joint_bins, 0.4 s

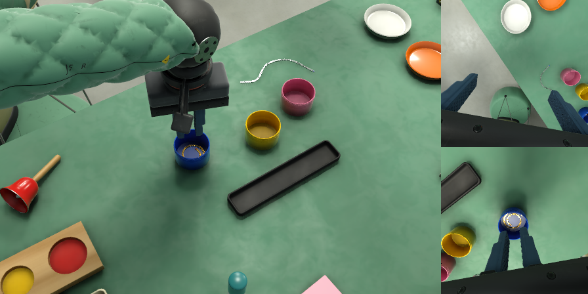R joints -37 135 37 123 116 -65 120, 629 -255 94, -1 0 -100, -90 -43 1, 18. L joints 93 32 -66 91 93 -115 60, 811 131 254, 0 0 -100, 0 -100 0, 110. Torso joints 462. Camera 776 -686 750, -12 53 -84, 97 24 1

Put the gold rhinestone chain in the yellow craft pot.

126 131 124 129 125 135 151 41 128 128 128 128 128 128 128 255 128
